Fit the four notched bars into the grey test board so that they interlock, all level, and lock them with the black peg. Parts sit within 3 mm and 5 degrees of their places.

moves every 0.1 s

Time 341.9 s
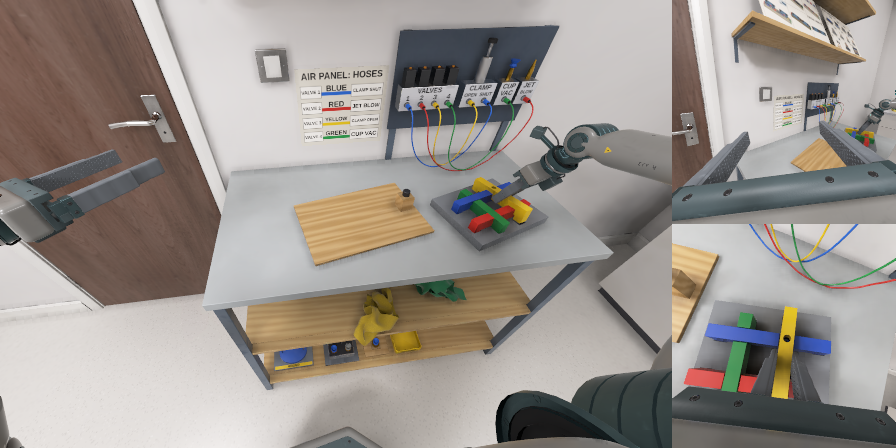C545 R623632409482591538591500542023e650551301 L416561349550507586586482452128e374629249

hold
hold
R499496497
hold
R499496497501500500500
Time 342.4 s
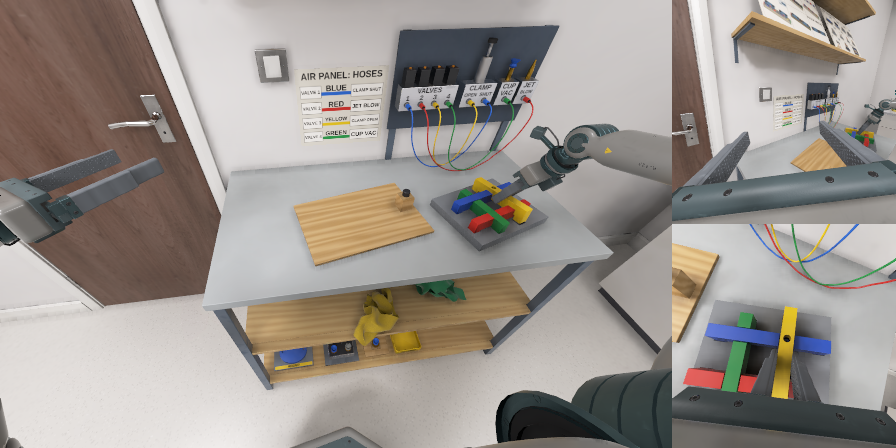C545 R623632409482591539591500542023e650551301 L416561349550507586586482452128e374629249

R499495496504499502500
R500495496506499503500
R500498496
R499502497
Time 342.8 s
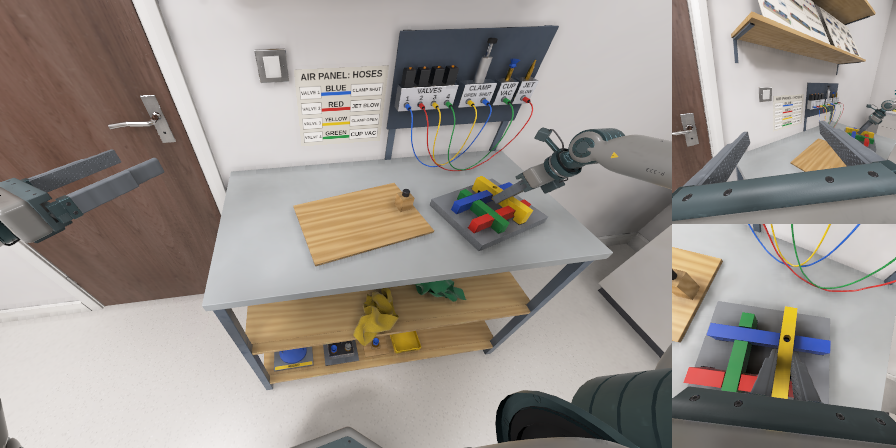C545 R623632408480588542590500543023e652552298 L416561349550507586586482452128e374629249

R499505498
R499507498
R499507497
R499509497
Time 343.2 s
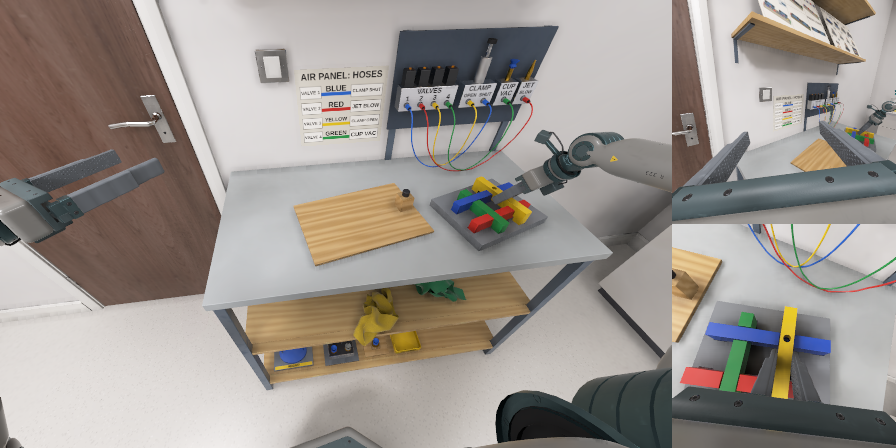C545 R623633409480587544590499543023e652553298 L416561349550507586586482452128e374629249

hold
hold
hold
hold
hold
